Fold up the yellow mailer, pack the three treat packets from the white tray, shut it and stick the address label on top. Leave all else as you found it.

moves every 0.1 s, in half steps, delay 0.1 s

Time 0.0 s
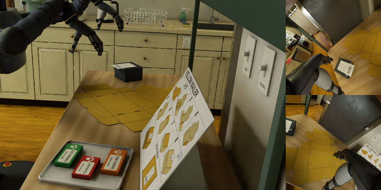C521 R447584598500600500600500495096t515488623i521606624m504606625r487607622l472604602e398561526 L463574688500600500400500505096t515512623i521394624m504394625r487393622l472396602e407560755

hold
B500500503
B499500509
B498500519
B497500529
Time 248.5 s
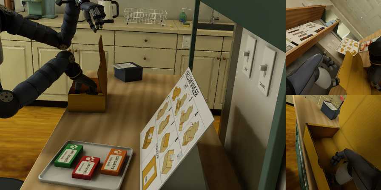C521 R446637591497600498578503563028t515524624i524567624m506567624r490540566l479539559e393610508 L454562620540586467450550571030t515476625i524430626m507431626r490460566l479461560e400595696

R495532496496500505500i500502502
R495532496i500503502m500504502
Rt501500501
Ri501505502m500505502
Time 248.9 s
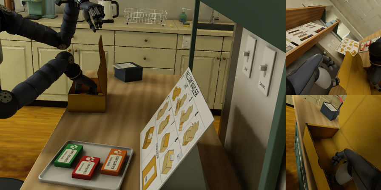C521 R446637591498600499578503563028t515524624i523566624m506566624r490540566l479539559e393610508 L454562620540586467450550571030t515476625i524430626m507431626r490460566l479461560e400595696

Rm501506502
Ri501505502 L504500499
Ri501505502m501506502 L503498501
Ri501506502
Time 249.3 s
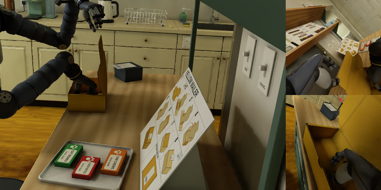C521 R446637591498600498578503563028t515525624i523567625m506568625r490540566l479539559e393610508 L454561620540586467450550571030t515476625i524430626m507431626r490460566l479461560e400595696

Rm500506502
Rm500506502
Ri501507502m500507502
Ri501507503 L509512499501496502500
Ri501508503m500507503 L514532500501488502500
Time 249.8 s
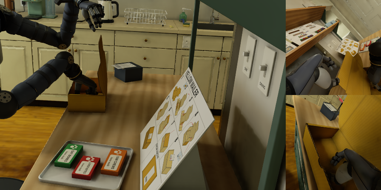C521 R446637591498600499578502563029t515525625i523567625m506569625r490540566l479539559e393610507 L454562620540586468449550570030t515476625i524430626m507431626r490460566l479461560e400595696

L517544501500486500500
Ri502509502 L514540500
L510528501
Rm500504502 L508514502
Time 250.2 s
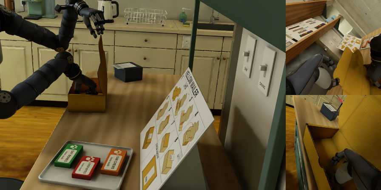C521 R446637591498600499578502563030t515524625i523567626m506571626r490540566l479539559e393610507 L456569620542586470445550567030t515476625i524430626m507431626r490460566l479461560e397599696

Ri502510502
R498536497i502510501
Rm500503501
Ri502511501 L506508501i499501500
L503512501i499502499
Rm500502502 L498514501
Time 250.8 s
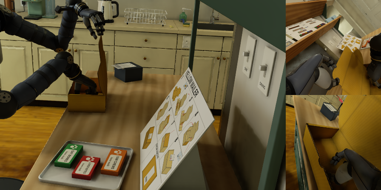C521 R446637591498600499578502563030t515524625i523568625m506571625r490540566l479539559e393610507 L456569620542585470445551567031t515476625i524429626m507431626r490460566l479461560e396600696

Ri503511502 L493518500502498503500
Ri503511502 L487520499i500504499m499500499
Ri503512502m500501502 L480526499504498502500i500505499
L477532498506496501500i500506499
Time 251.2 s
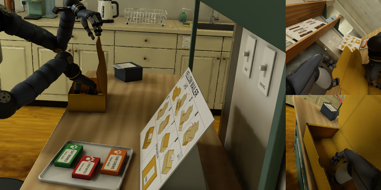C521 R446637590499600499578502563031t515524625i524568625m507571625r490540566l479539559e393610507 L452570620543585470445551566032t515476625i524428625m506430626r490460566l479461560e395601698

Rm500500502 L477540498506494501500m500501500
L479550497506494501500i499507500
Rm500499502 L482560498505496504500i499508500
R499536498 L492558498504496507500i499508500
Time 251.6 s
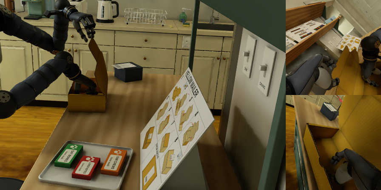C521 R446637590499600498578502563032t515524625i524569626m507572626r490540566l479539559e393610507 L444574619547584472445552565032t515476625i524428625m506430625r490460566l479461560e390605700

Rm500498501 L506538501
Ri502512501 L508518502m501504499
Rm500498501 Li499499501
Li499497501m501505500
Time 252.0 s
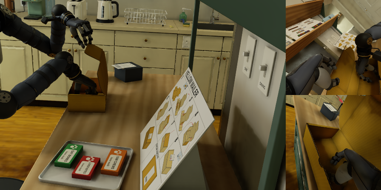C521 R446637590499600498577502563031t515524625i524568625m507571625r490540566l479539559e393610507 L442580619546585474443551565029t515476625i524437625m506428625r490460566l479461560e387608701

Li499496501m501506500
Ri501512502 L508520502i499495500
Rt499500500m499497502 L506540501499500506500i499494501m501507499
L511556502497500509500i500493501
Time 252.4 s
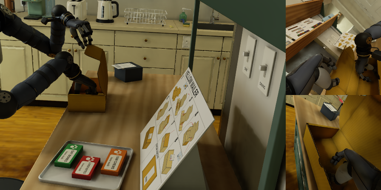C521 R446637590499600498577502563031t515524625i524569625m506571625r490540566l479539559e393610507 L442582619546585474443550565029t515476625i523437624m506428626r490460566l479461560e386608701

L528562503492498513500i500491501m500508498
Rm500497501 L544558502490498514500i500491501
L554552502491498511500i500495501m499506498
L558544504494496509500i501501500
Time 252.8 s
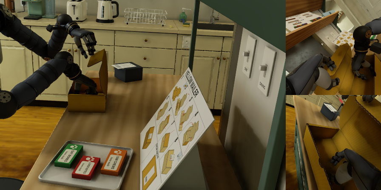C521 R446637591499600499577502563031t515524625i524570626m506570626r490540566l479539559e393610507 L447593619540586469439550561030t515476625i523428626m507434624r490460566l479461560e380614701

L559538506496496508500i501503500m499501500
L558530504496496505500m500499501
L556522501m500497502
Ri501511501 L529510500m500496502
